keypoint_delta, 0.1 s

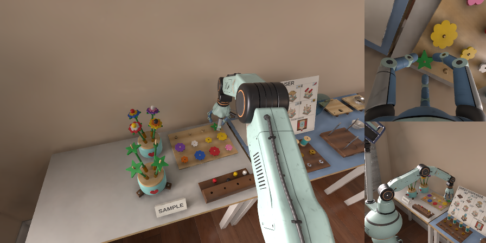R 198 685 644, 0 100 0, -94 0 -34, 50, tips 0 -26 147, 23 13 147, -41 23 146. Base. Head -16 46. Camera 1533, 0 72 70, 100 0 0

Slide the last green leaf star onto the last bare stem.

R500512500494499499510501505t500505500i496497500m504498500 B500500500 E500500
